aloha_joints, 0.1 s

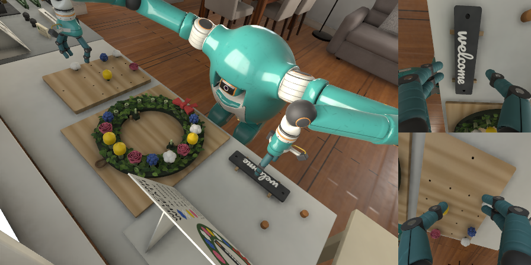R joints 117 92 -70 74 -80 102 -104, 556 -473 899, 0 2 -100, 44 -90 -1, 63, tips 0 -41 145, 12 39 146, -12 40 146. L joints 139 114 -93 141 -72 89 55, 339 319 844, -1 0 -100, 100 2 -1, 80, tips 0 49 146, 12 -48 147, -12 -48 147. Torso joints 295. Base. Camera 855 368 1413, -57 -37 -74, -68 71 16
[2.420, 1.997, -1.631, 2.461, -1.259, 1.545, 0.966, 0.63, 0.000, 0.049, 0.146, 0.012, -0.048, 0.147, -0.012, -0.048, 0.147, 2.043, 1.600, -1.221, 1.295, -1.396, 1.774, -1.818, 0.50, 0.000, -0.041, 0.145, 0.012, 0.039, 0.146, -0.012, 0.040, 0.146, 0.295, 0.000, 0.000, 0.000]

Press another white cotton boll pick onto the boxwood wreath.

[2.420, 1.996, -1.631, 2.461, -1.260, 1.545, 0.966, 0.63, 0.000, 0.049, 0.146, 0.012, -0.048, 0.147, -0.012, -0.048, 0.147, 2.001, 1.644, -1.218, 1.199, -1.414, 1.757, -1.915, 0.51, 0.000, -0.042, 0.145, 0.012, 0.040, 0.146, -0.012, 0.041, 0.146, 0.295, 0.000, 0.000, 0.000]
